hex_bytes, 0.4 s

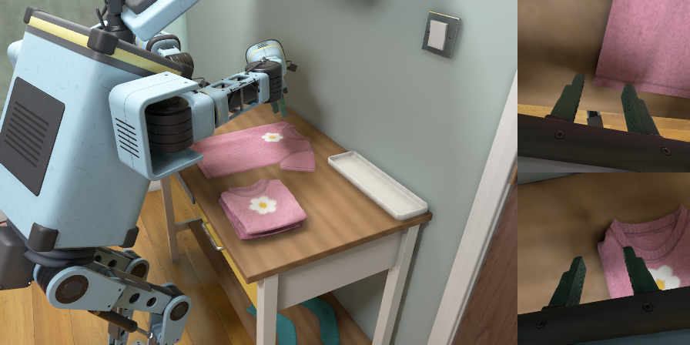R 77 602 1386, 29 96 0, 46 -13 -88, 47. L -221 608 1236, 7 99 -12, 44 -14 -89, 46. Base. Camera 659, 0 52 85, 100 -1 0

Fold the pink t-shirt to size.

86D9566648F080983C8C48029426569207FF8008DD800800800
